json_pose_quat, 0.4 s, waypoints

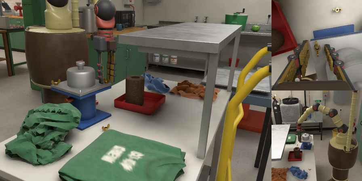R 642 -253 183, 0 0 -100, -14 -99 0, 38. Camera 1329 -1020 483, -54 78 -33, 82 57 3
{"arm": {"position": [0.642, -0.253, 0.183], "rotation": [0.001, -0.997, 0.071, 0.002], "gripper": 0.038}}

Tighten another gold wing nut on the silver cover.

{"arm": {"position": [0.630, -0.218, 0.196], "rotation": [0.001, -0.998, 0.070, 0.002]}}
